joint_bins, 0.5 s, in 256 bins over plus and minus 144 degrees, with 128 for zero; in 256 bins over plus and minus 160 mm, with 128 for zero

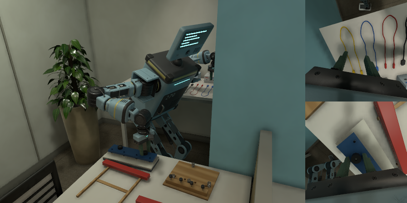R joints 103 105 -84 126 -94 77 26, 312 -496 812, 0 0 -100, -7 -100 0, 38. L joints 125 145 -75 139 -79 104 -102, 114 521 931, -1 1 -100, -99 13 1, 50. Torso joints 338. Base. Camera 1120 -1198 1547, -67 64 -38, 71 71 -5

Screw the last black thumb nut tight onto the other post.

128 128 128 128 128 128 73 89 128 128 128 128 128 128 128 117 128 128 128 128
